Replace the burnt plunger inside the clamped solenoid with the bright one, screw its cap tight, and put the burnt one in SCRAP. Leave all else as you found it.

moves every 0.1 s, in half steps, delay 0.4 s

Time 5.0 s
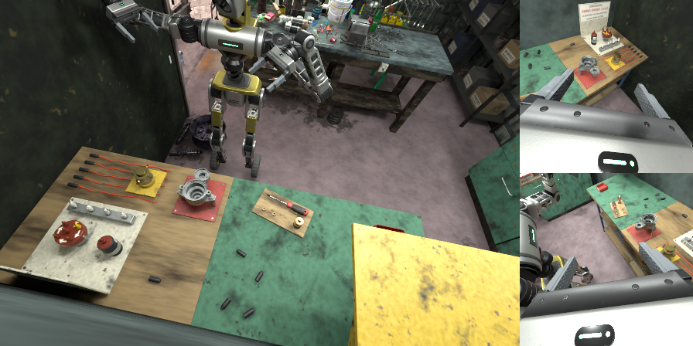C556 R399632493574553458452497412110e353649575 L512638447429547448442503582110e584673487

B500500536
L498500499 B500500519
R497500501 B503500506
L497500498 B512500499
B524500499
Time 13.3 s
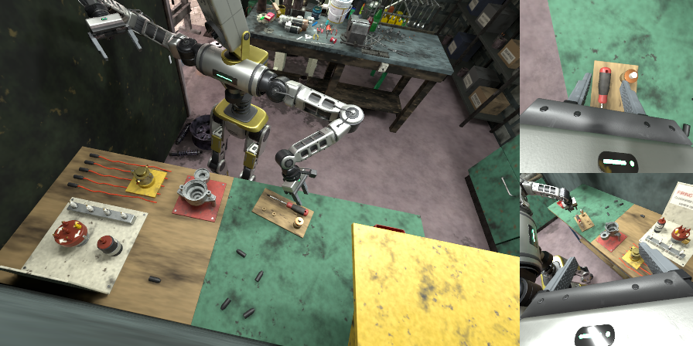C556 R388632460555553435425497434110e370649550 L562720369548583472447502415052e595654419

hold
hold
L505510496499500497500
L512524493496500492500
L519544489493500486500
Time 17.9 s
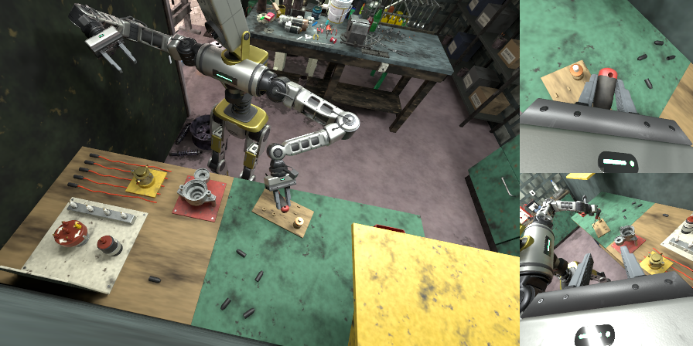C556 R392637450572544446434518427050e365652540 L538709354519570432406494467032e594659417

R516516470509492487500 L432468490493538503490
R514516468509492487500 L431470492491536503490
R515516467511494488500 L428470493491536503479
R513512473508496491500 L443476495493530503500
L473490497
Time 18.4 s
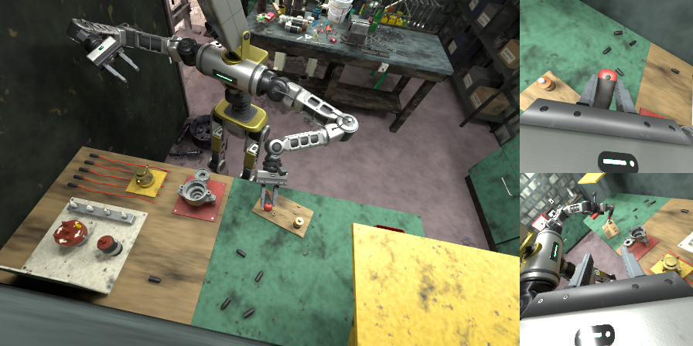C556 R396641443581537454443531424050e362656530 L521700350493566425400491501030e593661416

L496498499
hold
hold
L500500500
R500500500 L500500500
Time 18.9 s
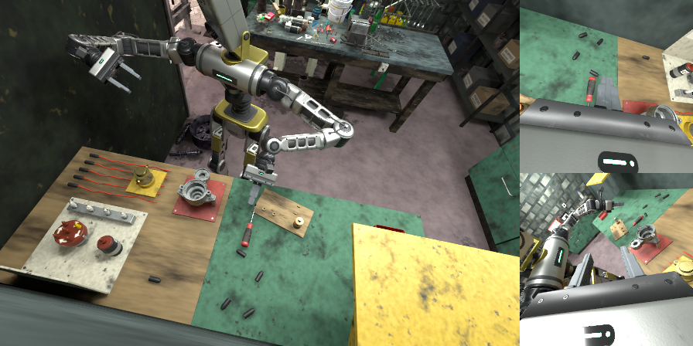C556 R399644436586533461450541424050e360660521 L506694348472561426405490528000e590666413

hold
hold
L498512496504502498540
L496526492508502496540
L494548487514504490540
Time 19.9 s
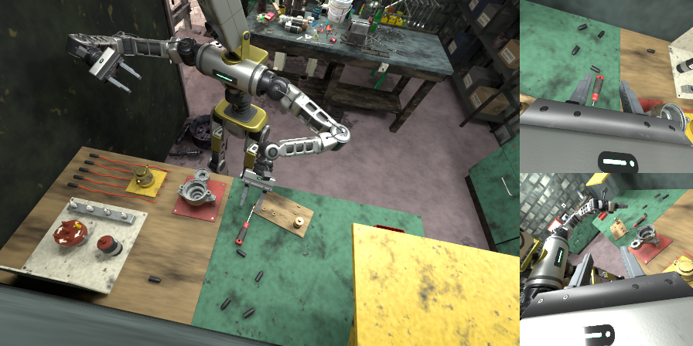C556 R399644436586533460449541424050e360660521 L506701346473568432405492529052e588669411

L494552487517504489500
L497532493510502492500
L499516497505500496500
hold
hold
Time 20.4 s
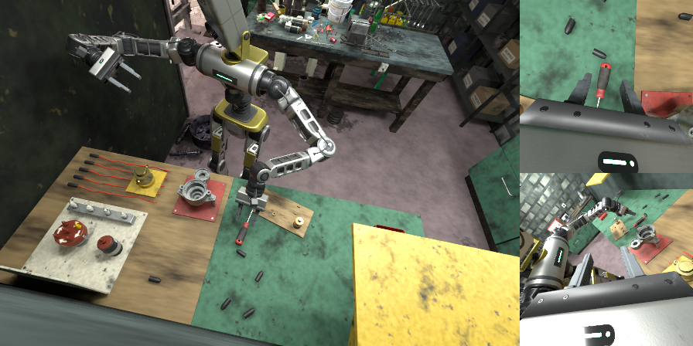C556 R399644436586533460449541424050e360660521 L503722341481584450406499533052e576681405

hold
L499512494496500502500
L495526489492500504500
L491544482487500506500
L488556478484500506500
L490560479485500504500
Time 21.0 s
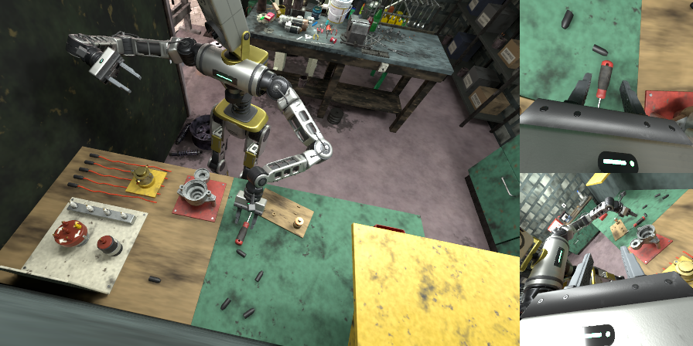C556 R399644436586533460449541424050e360660521 L503725340483586452406500534052e573683404

L492554480491500503500
L494546484
L494540487
L497528491
L499518494
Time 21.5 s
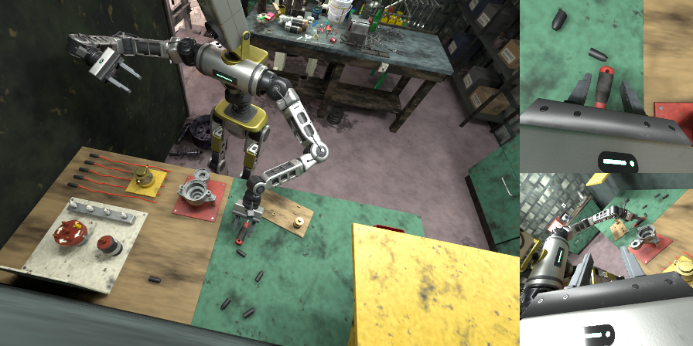C556 R399644436586533460449541424050e360660521 L500738335479579443406500534052e572689406

L499508497
hold
hold
L500498500500500500460
L500500500500500500460
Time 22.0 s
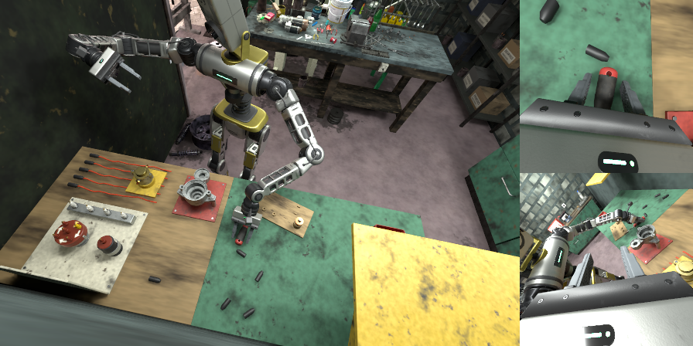C556 R399644436586533460449541424050e360660521 L499746332479579442406499534052e569693406

L500500500500500500460
L500500500500500500490
L500500500500500500490
L500500500500500500490
hold
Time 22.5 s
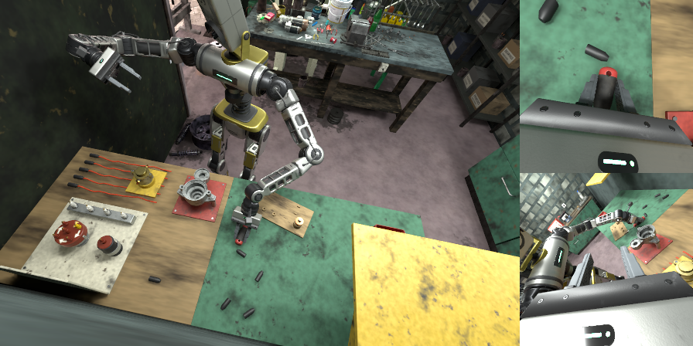C556 R399644436586533460449541424050e360660521 L499746332479579442406499534032e569693406

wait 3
L500490500
L500478500
L500460500
R502500501501500498500 L496448502499502502500
R506502502504500498500 L487442508496508502500
R509504504509502497500 L476442518494514506500e517476497
R517504504513502494500 L461442529492520509500e517478499
R521504502517502492500 L448446538489526512500e516482501
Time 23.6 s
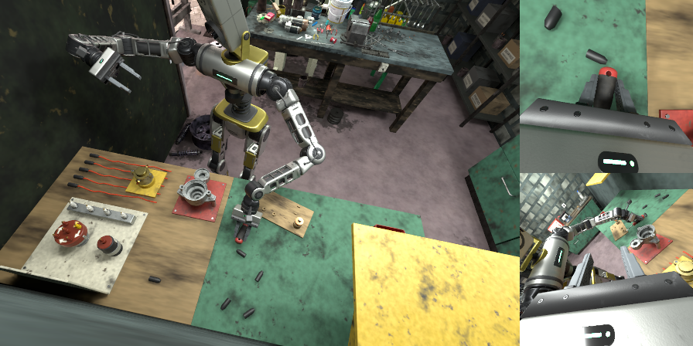C556 R399644436586533461449541424050e360660521 L499740332479579442406499534032e569692406

R523506494520504492500 L440448539487530513500
R522508486520504492500 L437446540487532513500
R522510478523504491500 L436444539487534513500
R522512471526504491500 L436444539488534511500
R519512465526504491500 L434444538488534511500
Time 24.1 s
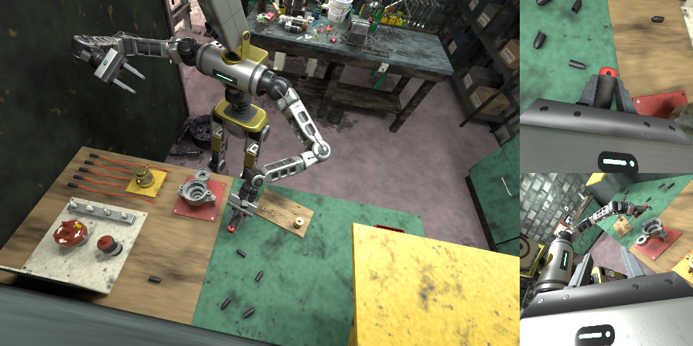C556 R403645437587533463451552430050e360659522 L490725339463572441413496549032e573686405

R518512459527506492500 L433444539487534508500
R518512455528506490500 L434444538488534507500
R517512449530506491500 L434442538488534507500
R517512446530506491500 L434440538491536506500
R515512442529506493500 L435440536491536506500
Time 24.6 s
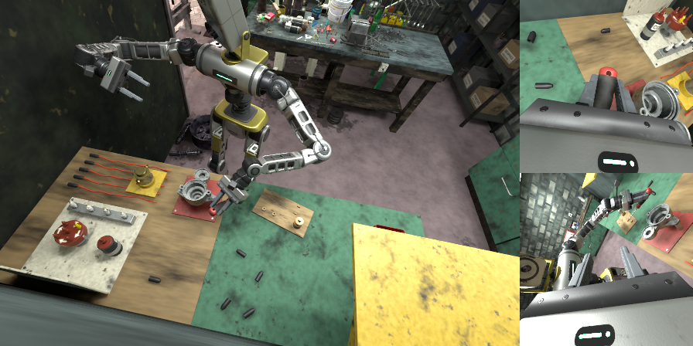C556 R409648430588534467453569445050e359661514 L473710350439560448433496574032e573685404

R513512441528508495500 L437440537492536504500
R511512440527508496500 L437440537492536504500
R511510440525508495500 L438438538493536503500
R510510439524508497500 L440440539494536501500
R508510438520508499500 L443438539494536501500
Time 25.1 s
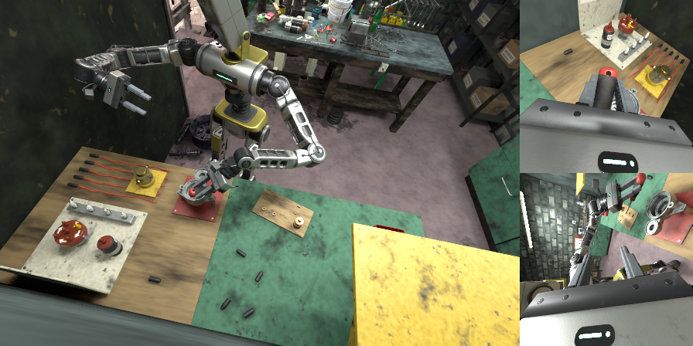C556 R413651415589535472457585469050e360661499 L455695359422552465460501592032e566683399

R507510440517508499500 L444438540496538502500
R506508444517510499500 L446438541497538501500
R504506447516510501500 L449438540497536501500
R502504451512508503500 L454438539500534500500
R501504455509506501500 L461444537500532500500
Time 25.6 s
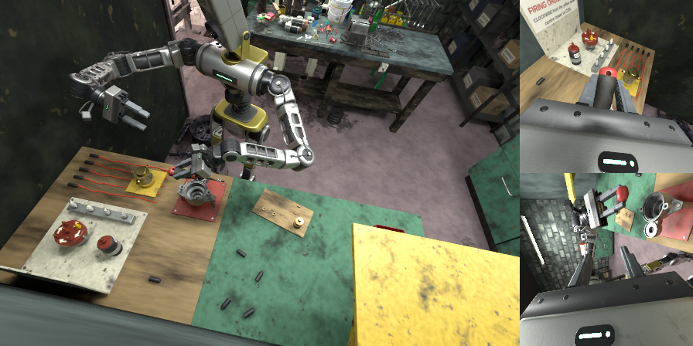C556 R416654399588539474458590491050e365659482 L439678370413549490492506600032e553680391

R500504468506506502500 L471458529500524500500
R501502481503504502500 L481474518500514500500
R501498491502502501500 L492486509500506500500
R501500496 L498494503500502500500
hold
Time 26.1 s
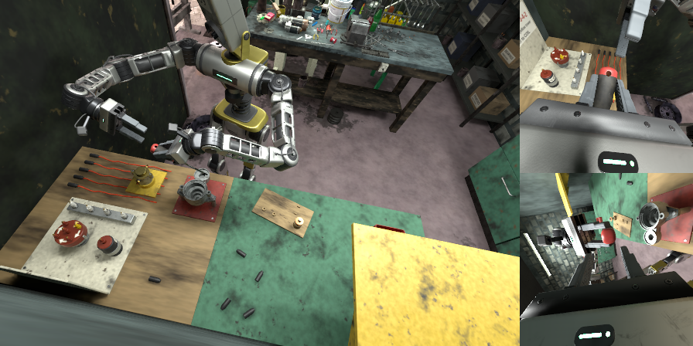C556 R417656386586543473457590505050e371655470 L427663380415549518524507597032e535673386

R500500500
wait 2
R506502499
R515506496499500497500
R526512493499500494500
R534514489497500493500
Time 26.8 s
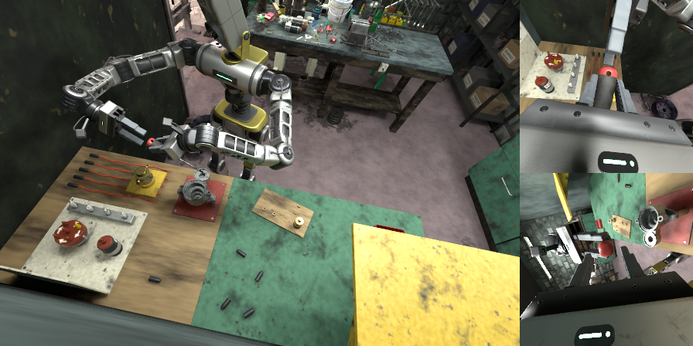C556 R417656384586544472456590507050e373654468 L425660382415549522528506596032e531671386

R538516487496502495500
R539518488498500496500
R539518488499500497500
R538516487
R534514489
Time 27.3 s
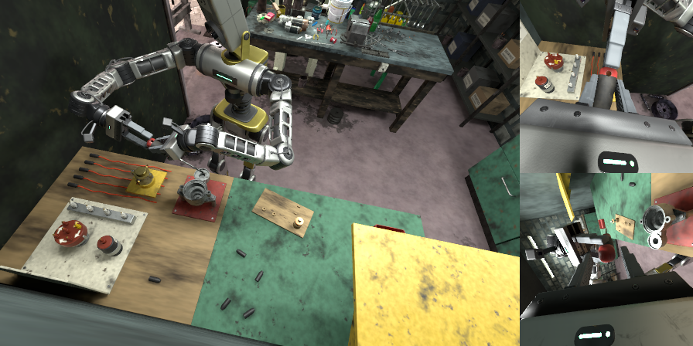C556 R423658382587540472460591506050e373657467 L425661382415549521528506596032e531671386

R530514491
R523510494
R513506494
hold
R501502498
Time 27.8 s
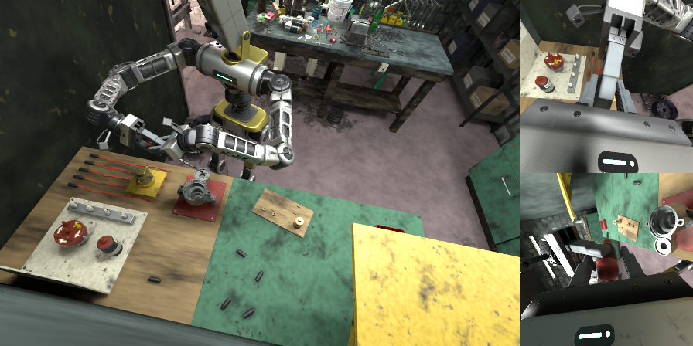C556 R432663379588539471461592505050e375660464 L425661382415549521528506596032e531671386

R500500500500500500460
R500500500500500500460
R500500500500500500460
R500498500500500500490
R502498501500500500490
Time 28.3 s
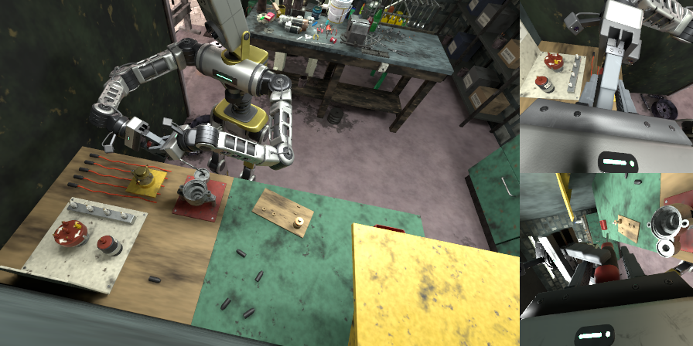C556 R435664378588539471461592505050e377661463 L425661382415549521528506596032e531671386

R502498501500500500490
hold
L498502499
hold
hold
hold
L498502499500500500524
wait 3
L504494501
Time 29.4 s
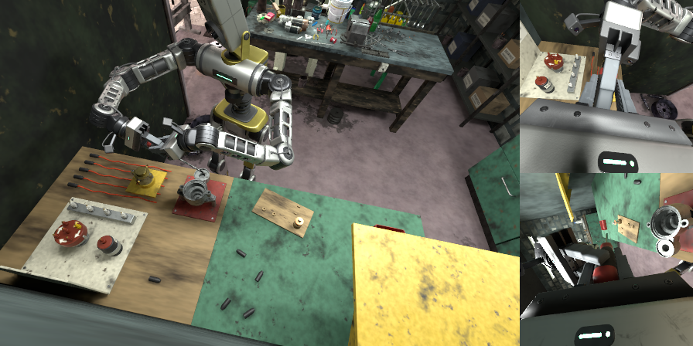C556 R435664378587539471461592506029e377661463 L425660382415549522528506596032e531671386

L511488498
L521476494
L531464494
R497502501499500502500 L537462498499500497500
R495506504501502506500 L538468504501498496500
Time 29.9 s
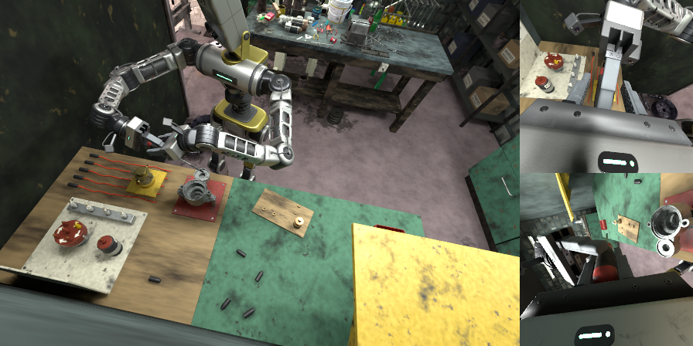C556 R435664378587539471461592506029e377661463 L425660381415549522528506596056e531671386

R490514508503502514500 L533488519501496491500
R483522511506504523500e488472514 L524516540501494484500
R477528513506504531500 L509540554502490479500
R471532514508504534500 L499554559502488479500
R466534515510506536500 L489560560502486482500
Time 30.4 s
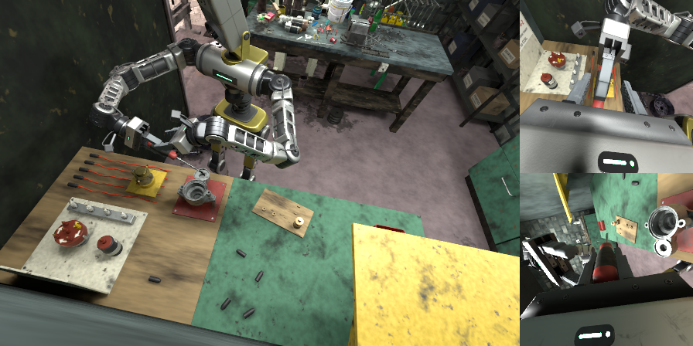C556 R435665379586542471458591506029e376660464 L434652381416551521527505596056e536667385

R464530514512506537500 L481560557502484487500
R459528514512504537500 L476560554501484488500
R458528513513504535500 L473560547498482492500
R455526513513506535500 L469560539499480494500
R457524514514506536500 L466558533499480497500
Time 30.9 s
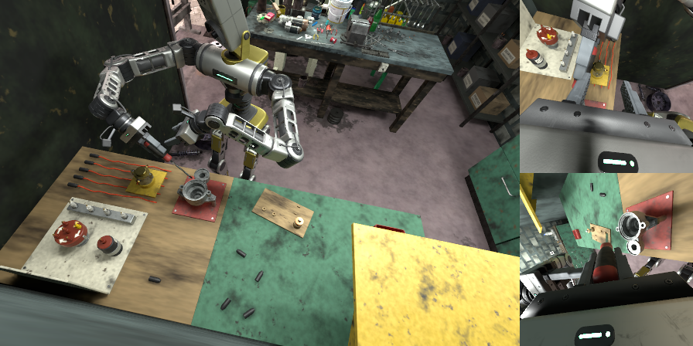C556 R427673382569567471434574515029e374653467 L434664396424564513517500599056e538666385

R456522516515504534500 L468556527499480502500
R454522518515502534500 L471554519499480504500
R453520519515502534500 L473550511499480504500
R455518520518502534500 L479548503499482504500
R457518524519502532500 L486544493500482507500e496530509
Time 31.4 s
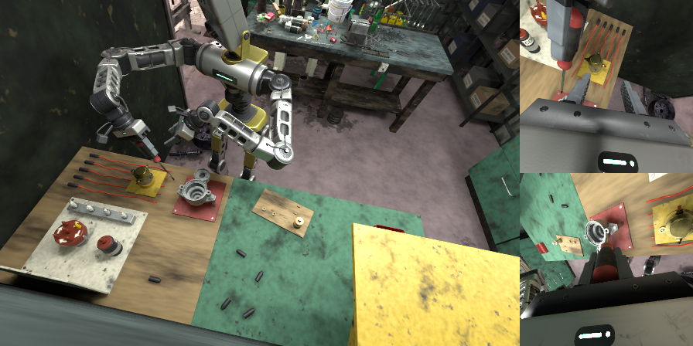C556 R416680386542588478415546526029e374645467 L426680407427568499500501600056e531670385

R462518525518502531500 L492540483499482509500e506528509
R466518523514500526500 L499532480500486507500
R476518518511500519500 L502522482499490504500
R486518510508500510500 L502512487499494502500
R495512504 L502504494499496502500
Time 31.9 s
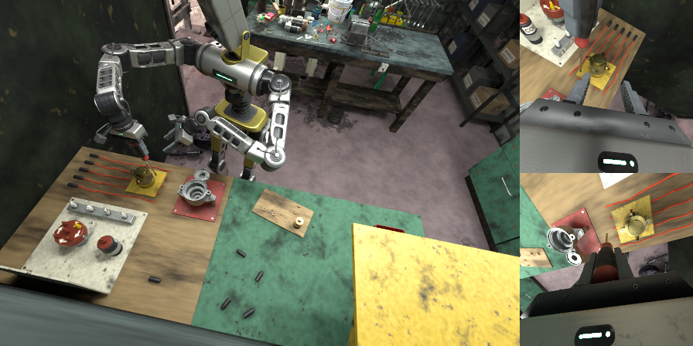C556 R404685392512599493406514532029e377639465 L421693407424564486482500598056e526678388

R500508500
L500500500500500500500
R500502500
hold
R500500500 L500498500
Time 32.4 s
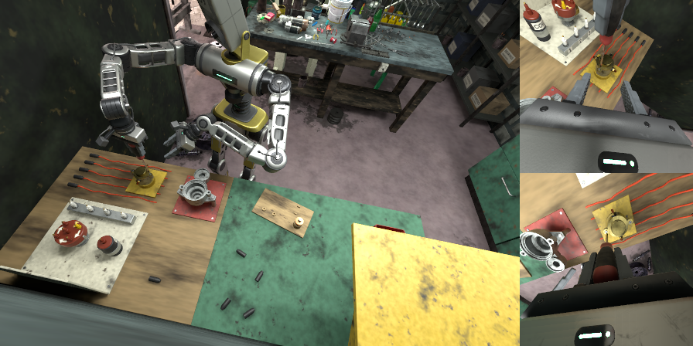C556 R399689395500600500406500533029e378638464 L421697404423561480475500597056e528683389

hold
hold
R503506499
R503514499
R503518499
R500516500499492502500
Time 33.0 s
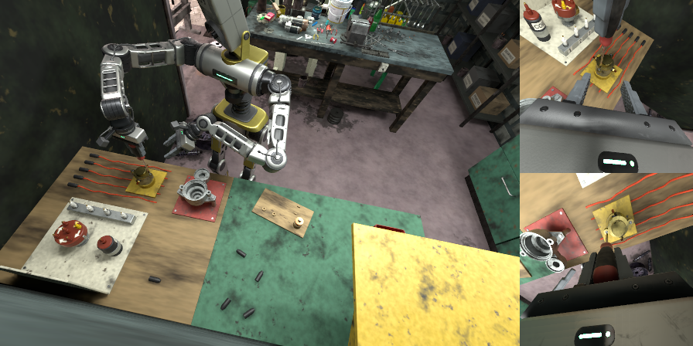C556 R399690395500600500406500533029e378638464 L421697404423561481476500597056e528683389

R500510500499454502500
R501506503500412500500
R499506502501392498500
R499504502501386498500e498504503
R499504502500384500500
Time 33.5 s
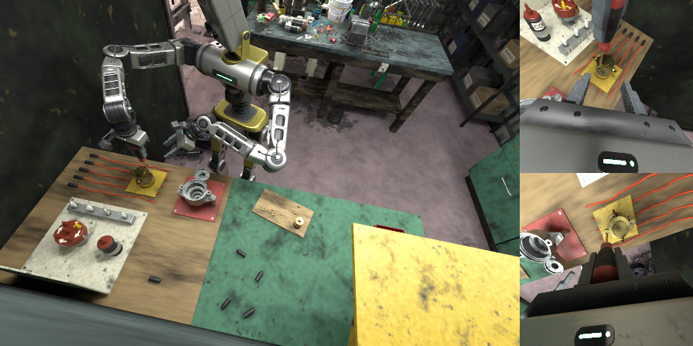C556 R400693395500600500405500531029e378640463 L421697404423561481476500597056e528682389

R499504502500384500500
R497504501500386500500
R497504501500386500500
R497504501500386500500
R496504499500386500500
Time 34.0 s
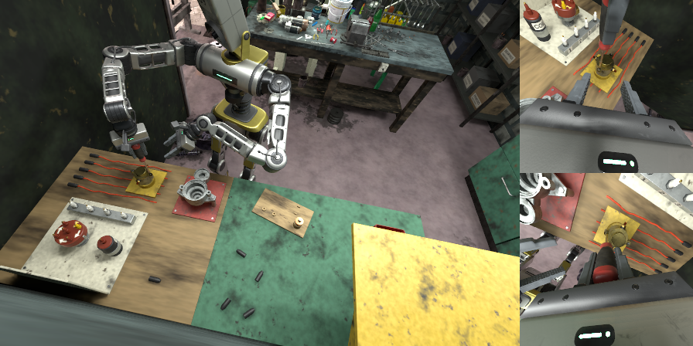C556 R400693395500600500424500435029e377641464 L421697404423561480475500597056e528683389

R496504499500386500500
R497504498500386500500
R497504498500386500500e500500500
R497504498500384500500
R498504496499384502500
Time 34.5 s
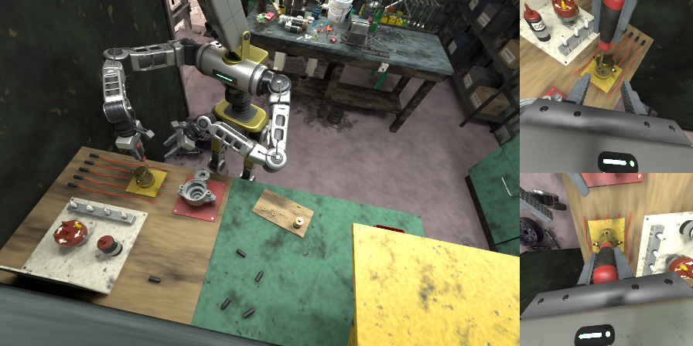C556 R399693395500600500507500400029e377643464 L421697404423561480476500597056e528683389

R499504497499394502500
R499498497500432500500
R498492499500480500500
R498492499498540499500
R499494502497586501500
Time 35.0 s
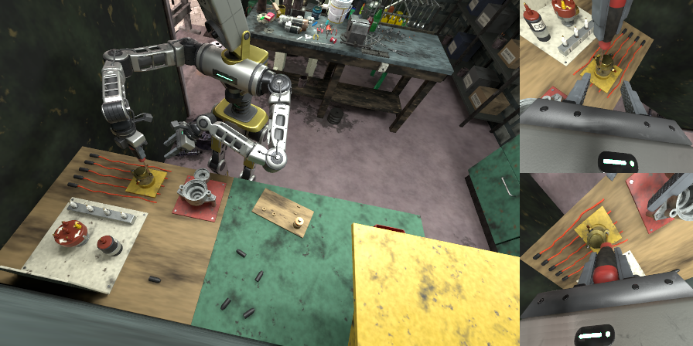C556 R399693395500600500590500456029e377644463 L421697404423561481476500597056e528682389

R501498503500606500500
R502500501500610500500
R502500501500610500500
R502498501500610500500e502488501
R502498501500610500500
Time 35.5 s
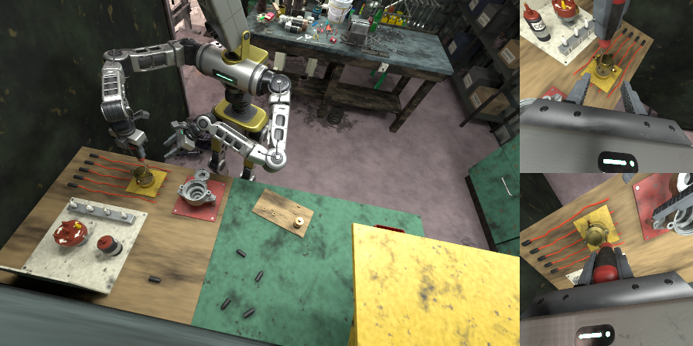C556 R399692395500600500589500454029e377644463 L421697404423561481476500597056e528682389

R502500501500612500500
R503500502500612500500
R502500501500610500500
R503500499500610500500
R504500498500610500500
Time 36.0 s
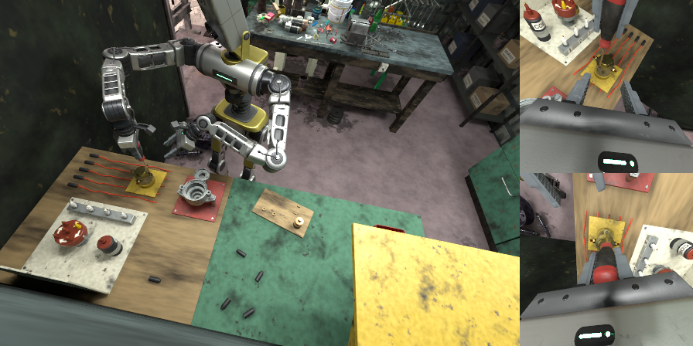C556 R399692395500600500509500400029e377642464 L421697404423561480475500597056e528683389

R502498497500610500500e504490498
R501498498500610500500
R501500498500612500500
R501500498500612500500
R499498497500610500500
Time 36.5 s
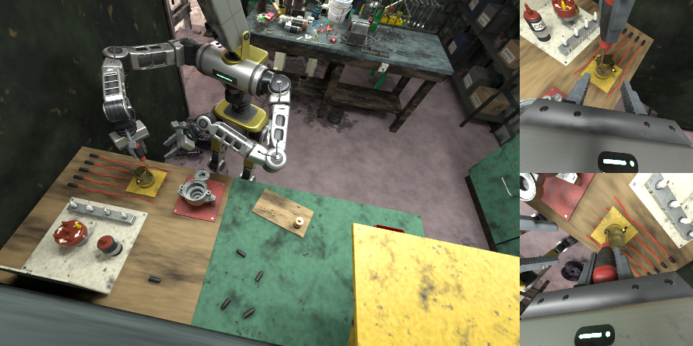C556 R400692395500600500421500439029e377641464 L421697404423561480476500597056e527683389

R498500499500610500500e503486502
R498500499500612500500
R499498497500612500500
R499500497500610500500
R498500499500610500500
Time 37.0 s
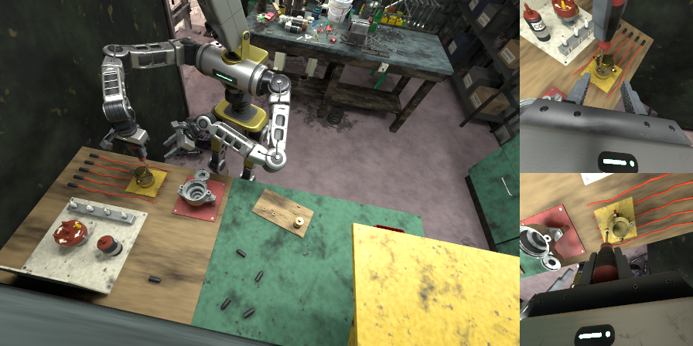C556 R400692395500600500406500535029e378639463 L421697404423561481476500597056e528682389

R497498501500610500500
R497500501500604500500
R500508500500566500500
R500512500500524500500
R501508498500504500500
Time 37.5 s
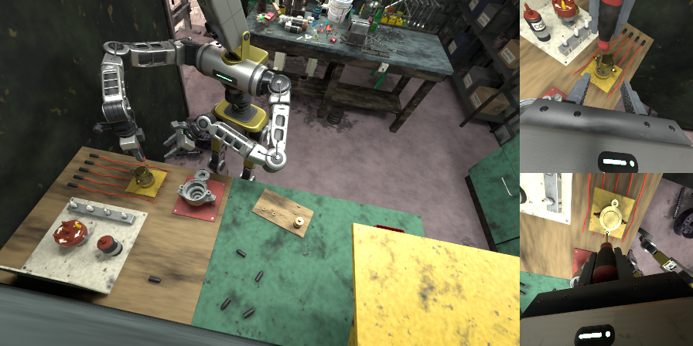C556 R400692394500600500480500598029e379636463 L421697404423561480476500597056e527683389

hold
hold
R501504498498454499500
R503504499498410499500
R503504499498390499500
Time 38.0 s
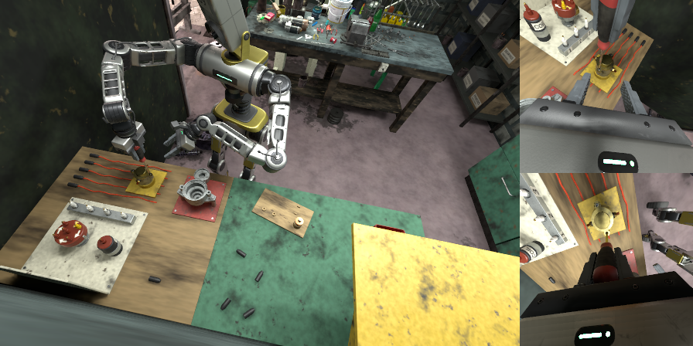C556 R399693394500600500529500596029e379636463 L421697404423561480476500597056e527683389

R502504501498386499500
R502504501498386499500
R502504501500388500500e497506501
R502504501500388500500
R501504503501386498500
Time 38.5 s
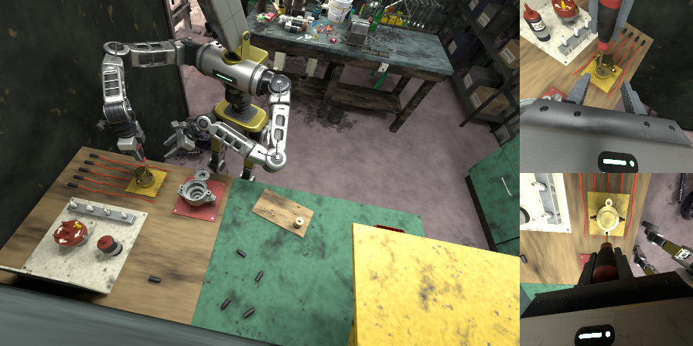C556 R400693394499600500480500598029e379637463 L421697404423561481476500597056e527683389

R499504502501386498500
R499504502501386498500
R499504502500388500500
R498504503500388500500
R498504503500386500500e496506502
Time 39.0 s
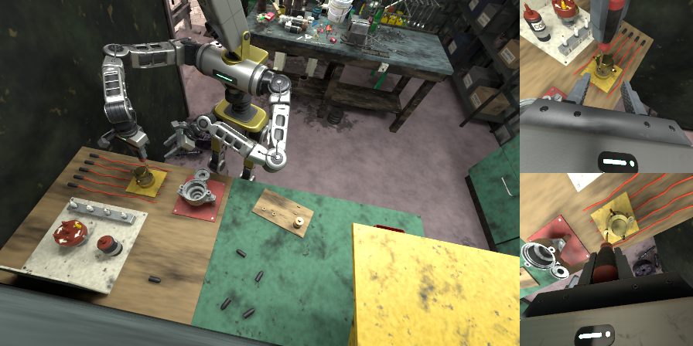C556 R400693395499600500406499534029e378639463 L421697404423561481476500597056e528683389

R496504502500386500500
R497504501500388500500
R497504501500388500500
R497504501500386500500
R496504499500386500500
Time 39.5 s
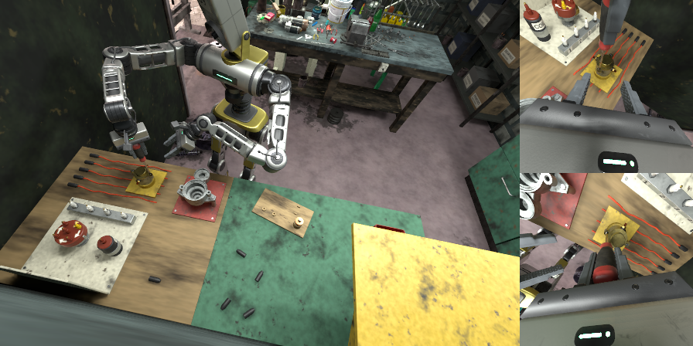C556 R400693395500600500428500431029e377641464 L421697404423561480476500597056e528683389

R496504499500388500500e499500502
R497504498500388500500
R498504499500386500500
R498504499500386500500
R498504499500388500500
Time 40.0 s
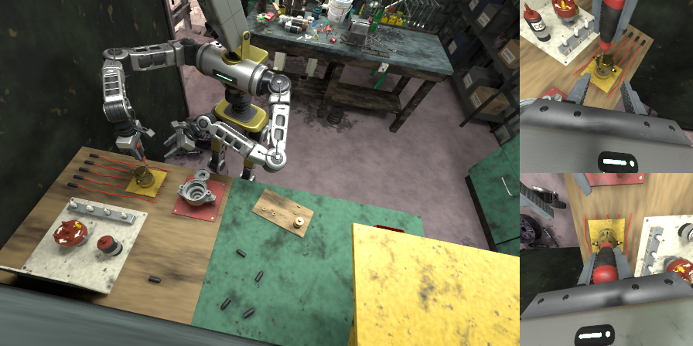C556 R399693395500600500510500401029e377643464 L421697404423561480476500597056e528683389

R499504497500396500500
R499498497500432500500
R498492499500478500500
R500492500500538500500
R501494503499584502500
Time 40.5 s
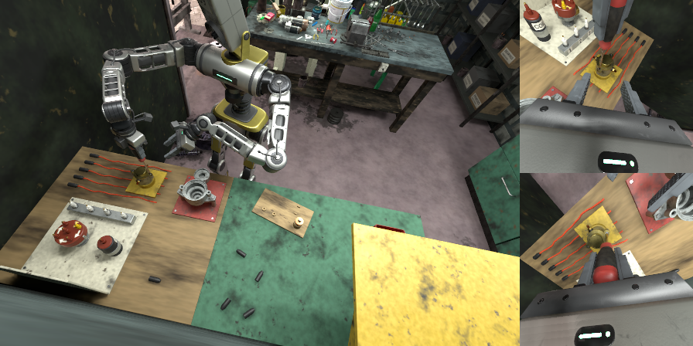C556 R399693395500600500590500455029e377644463 L421697404423561480476500597056e528683389

R501498503500606500500
R499500502500610500500
R502500501500612500500e501488503
R502500501500610500500
R502498501500610500500
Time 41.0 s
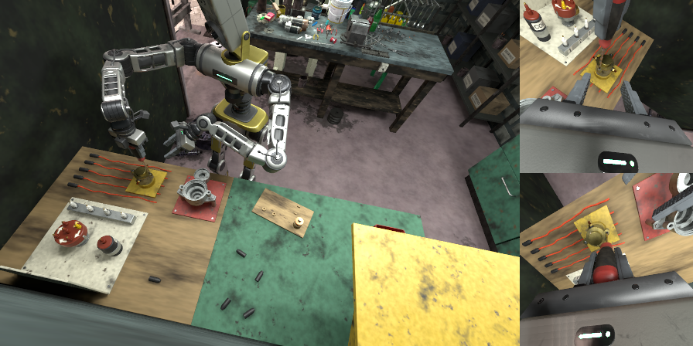C556 R399692395500600500589500455029e377644463 L421697404423561481476500597056e527683389

R502500501500610500500
R502500501500612500500
R503500499500612500500
R503498499500610500500
R503500499500610500500
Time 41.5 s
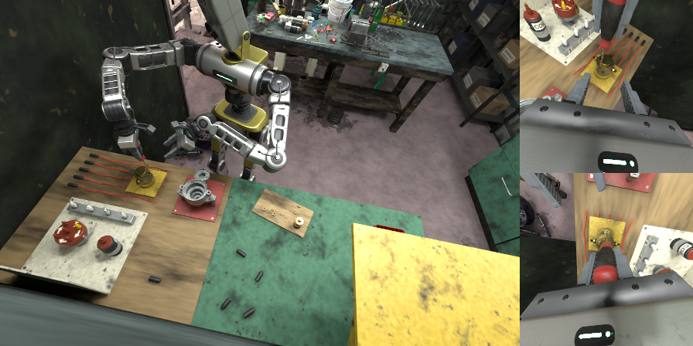C556 R399692395500600500509500400029e377642464 L421697404423561481476500597056e527683389

R501500498500610500500
R501500498500610500500e504488498
R501498498500610500500
R501498498500612500500
R501500498500612500500
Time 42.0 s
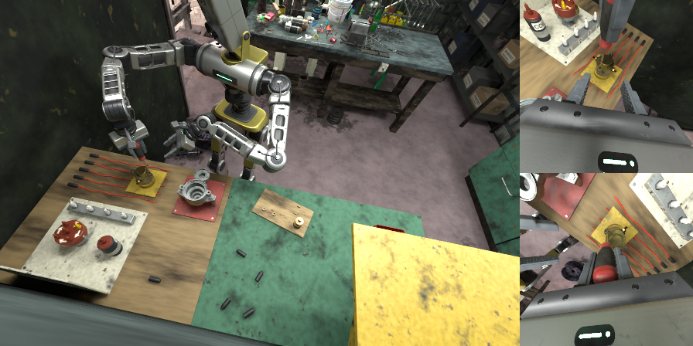C556 R400692395500600500420500439029e377641464 L421697404423561481476500597056e527683389

R499500497500610500500
R499498497500610500500
R498498499500610500500e504488498
R498500499502612501500
R498500499500612500500
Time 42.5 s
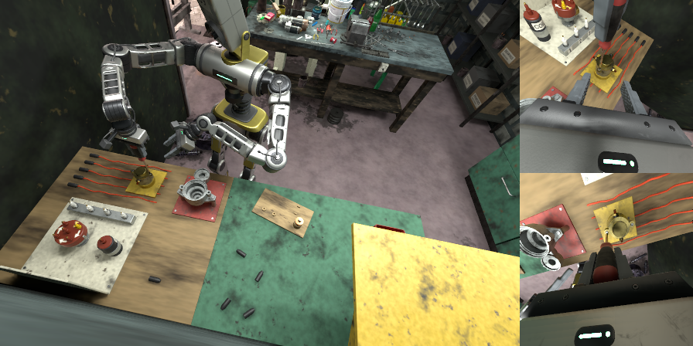C556 R400692395500600500406500535029e378638464 L421697404423561481476500597056e527683389

R498500499500610500500
R497500501500602500500
R498506499500566500500
R500512500500518500500
R502510501500460500500
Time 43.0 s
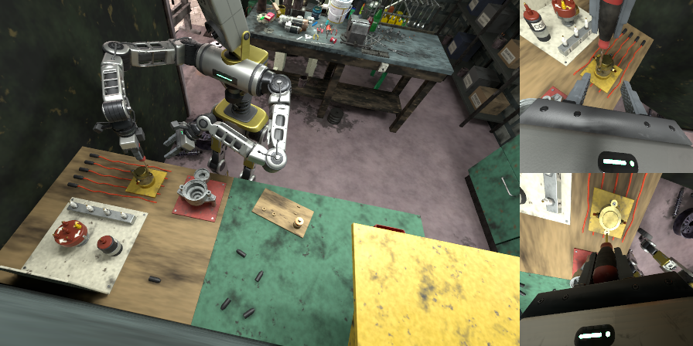C556 R400692394500600500480500598029e379636463 L421697404423561481476500597056e528683389

R503506499500414500500e500502500
R503504499500392500500
R502504501500388500500
R502504501501388498500
R501504503501388498500
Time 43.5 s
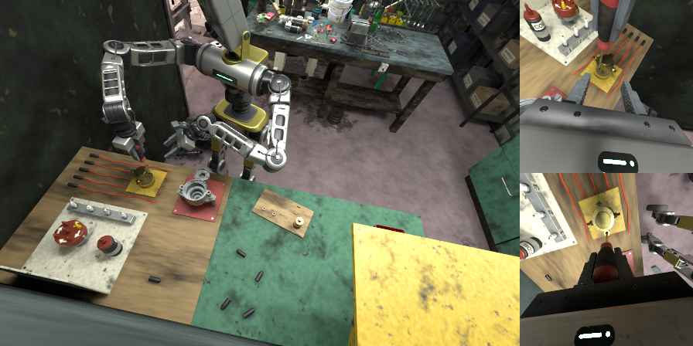C556 R399693394500600500517500599029e379636463 L421697404423561480476500597056e528683389

R501504503501386498500
R501504503500386500500
R501504503500388500500
R499504502501388498500
R499504502501386498500
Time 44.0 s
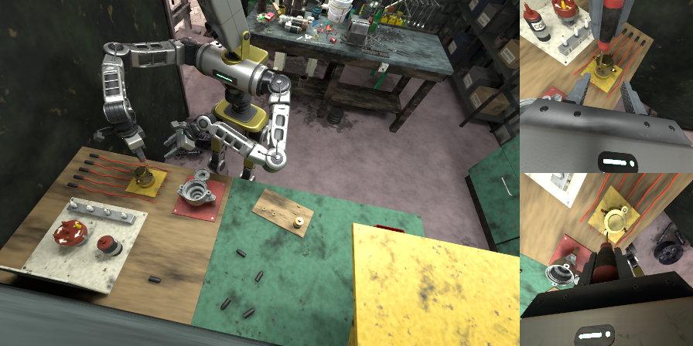C556 R400693394500600500427500569029e379638463 L421697404423561480476500597056e528683389

R498504503500386500500
R498504503500386500500e497504501
R499504502500388500500
R497504501500388500500
R497504501500388500500
